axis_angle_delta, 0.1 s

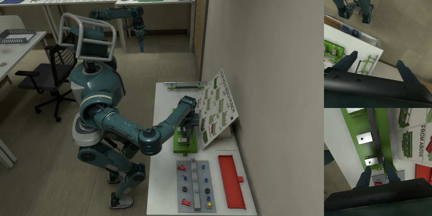R 459 -253 115, 1 1 -100, 98 -21 0, 40. L 304 321 356, 0 0 -100, 0 100 0, 110. Base. Camera 217 -1004 1007, 11 73 -67, 98 -19 -4

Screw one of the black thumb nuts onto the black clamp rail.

right position: -1.5 -4.8 0.5; rotation: -0.59 0.81 -0.01 0.4
base: 0.0 0.0 0.0
